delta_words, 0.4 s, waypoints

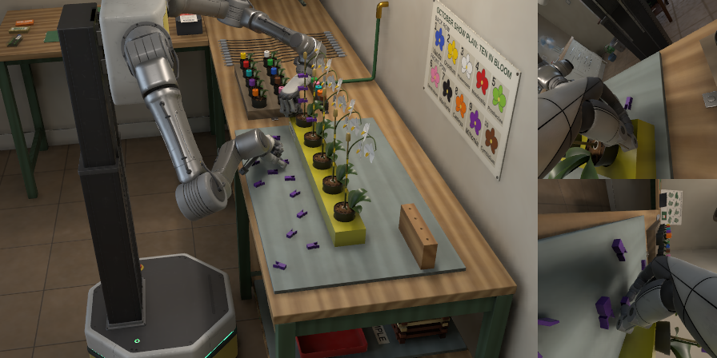R 26 1144 1860, 67 71 23, -33 -1 95, 0, tips 18 43 122, 18 68 124, 7 46 80, -11 43 71. L 66 1099 2086, 14 98 -15, 78 -1 63, 0, tips 19 -46 120, 20 -55 121, 7 -49 68, -11 -47 60. Base. Camera 1163, -1 54 84, 100 2 0

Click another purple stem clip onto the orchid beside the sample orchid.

R right 2 up 1 near 1 tipaway 0t503526485i506471482m500500495r500500495 L right 1 down 9 away 2 tipleft 1t503473487i506524484m500501501r500500500 B500500500
